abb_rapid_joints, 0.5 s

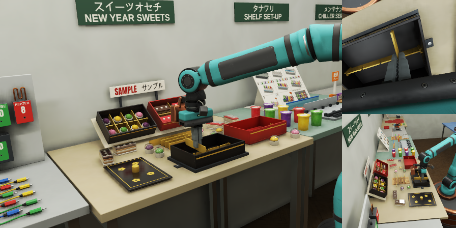R joints -47 -13 118 0 76 32, 368 328 909, -1 0 -100, -25 97 0, 2. Camera -618 602 1246, 96 -18 -22, -20 -98 -7
MoveAbsJ [-46.8,-13.3,118.0,0.1,75.6,32.0], vmax, fine, tool0;
g_MoveTo 2.0;

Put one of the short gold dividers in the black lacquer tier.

MoveAbsJ [-46.6,-13.3,119.5,0.1,73.7,24.9], vmax, fine, tool0;
g_MoveTo 0.2;
